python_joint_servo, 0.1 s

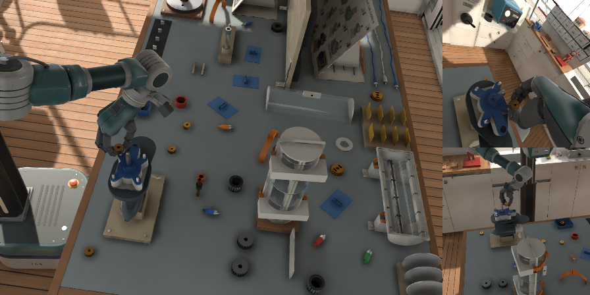R joints 104 54 -120 96 -79 108 7, 443 -328 253, 1 -1 -100, -85 -52 0, 18, tips 16 32 123, 24 65 125, 6 66 124, -10 42 56, -22 42 51. Torso joints 830. Camera 596 -1042 1163, 9 62 -78, 100 -3 9
arm.servo_j([1.817, 0.937, -2.095, 1.670, -1.386, 1.878, 0.129])
arm.gripper.move(0.018)
arm.move_thumb(0.016, 0.032, 0.123)
arm.move_index(0.024, 0.065, 0.125)
arm.move_middle(0.006, 0.066, 0.124)
arm.move_ring(-0.010, 0.042, 0.056)
arm.move_little(-0.022, 0.042, 0.051)
torso.move(0.830)

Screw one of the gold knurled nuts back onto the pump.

arm.servo_j([1.813, 0.928, -2.093, 1.667, -1.383, 1.876, 0.134])
arm.gripper.move(0.003)
arm.move_thumb(0.017, 0.045, 0.119)
arm.move_index(0.023, 0.059, 0.123)
arm.move_middle(0.006, 0.060, 0.122)
arm.move_ring(-0.010, 0.043, 0.056)
